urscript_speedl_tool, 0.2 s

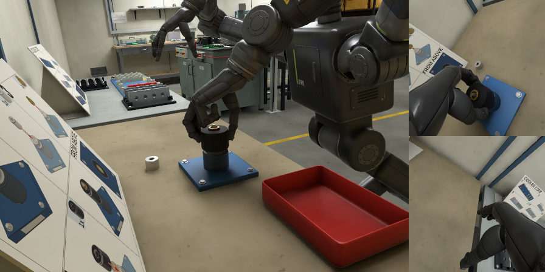R -91 82 952, 0 100 0, -99 0 -17, 96, tips 15 -12 123, 21 106 124, 4 106 125, -13 107 122, -28 104 102. L 8 211 581, 0 100 0, 99 0 -14, 48, tips 15 -16 124, 25 -78 125, 6 -79 125, -10 -42 56, -22 -41 51. Camera 295, -2 34 94, 100 7 0

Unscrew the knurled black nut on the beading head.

speedl(in_tool([0.000, 0.000, 0.000, 0.00, 0.00, 0.00]), a=5) # right
rq_move(0) # right
set_thumb([0.000, 0.000, 0.000]) # right
set_index([0.000, 0.000, 0.000]) # right
set_middle([0.000, 0.000, 0.000]) # right
set_ring([0.000, 0.000, 0.000]) # right
set_little([0.000, 0.000, 0.000]) # right
speedl(in_tool([0.001, -0.002, 0.002, 0.00, 0.00, -1.08]), a=5) # left
rq_move(169) # left
set_thumb([0.000, 0.000, 0.000]) # left
set_index([0.000, 0.000, 0.000]) # left
set_middle([0.000, 0.000, 0.000]) # left
set_ring([0.000, 0.000, 0.000]) # left
set_little([0.000, 0.000, 0.000]) # left
